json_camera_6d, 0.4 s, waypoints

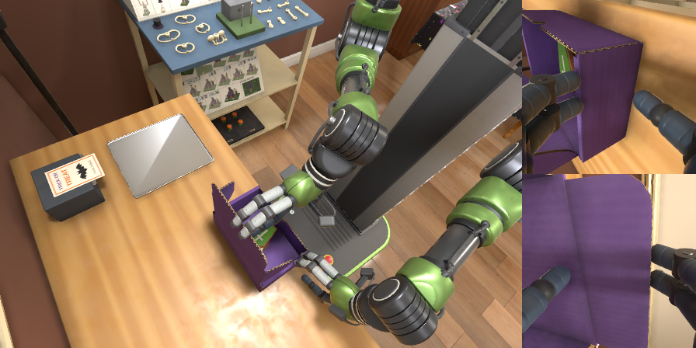R -20 96 497, -80 60 -3, -19 -30 -93, 63, tips 0 -41 145, 12 39 147, -12 39 147. L 100 221 641, -61 -23 76, 24 86 45, 41, tips 0 29 146, 12 -31 147, -12 -28 147. Base. Camera 1486, 11 -50 -86
{"right": {"position": [-0.020, 0.096, 0.497], "rotation": [0.571, 0.738, -0.359, -0.194, -0.304, -0.933], "gripper": 0.063, "thumb": [0.000, -0.041, 0.145], "index": [0.012, 0.039, 0.147], "middle": [-0.012, 0.039, 0.147]}, "left": {"position": [0.100, 0.221, 0.641], "rotation": [0.753, -0.462, 0.469, 0.244, 0.858, 0.452], "gripper": 0.041, "thumb": [0.000, 0.029, 0.146], "index": [0.012, -0.031, 0.147], "middle": [-0.012, -0.028, 0.147]}, "base": [0.000, 0.000, 0.000]}

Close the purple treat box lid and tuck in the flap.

{"right": {"position": [-0.015, 0.102, 0.517], "rotation": [0.568, 0.740, -0.359, 0.081, -0.485, -0.871], "gripper": 0.064, "thumb": [0.000, -0.041, 0.145], "index": [0.012, 0.039, 0.147], "middle": [-0.012, 0.040, 0.147]}, "left": {"position": [0.101, 0.222, 0.645], "rotation": [0.753, -0.461, 0.469, 0.250, 0.860, 0.444], "gripper": 0.039, "thumb": [0.000, 0.028, 0.146], "index": [0.012, -0.026, 0.146], "middle": [-0.012, -0.028, 0.147]}, "base": [0.000, 0.000, 0.000]}
